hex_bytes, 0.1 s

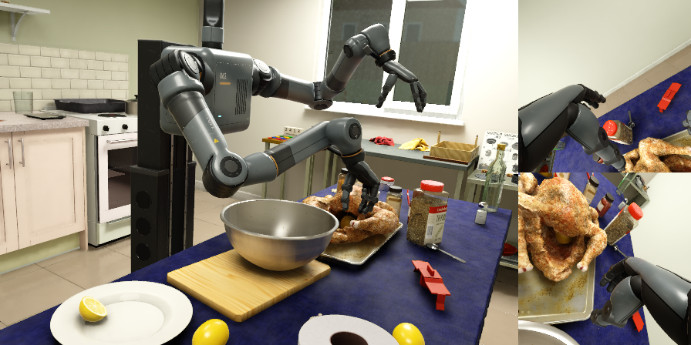R 293 344 1153, -14 97 -19, 88 21 42, 45, tips 17 13 124, 26 75 125, 6 73 124, -13 40 67. L 428 64 1308, 0 100 0, -90 0 43, 96, tips 17 13 122, 29 -106 123, 6 -107 125, -18 -107 121. Base. Camera 509, 1 22 97, 100 -6 0

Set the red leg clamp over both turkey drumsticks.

71788782C7CC8238A1A028007E77FA8008008008007EF800800800800800800800800800800000800800800800800800800800800800800800800800800
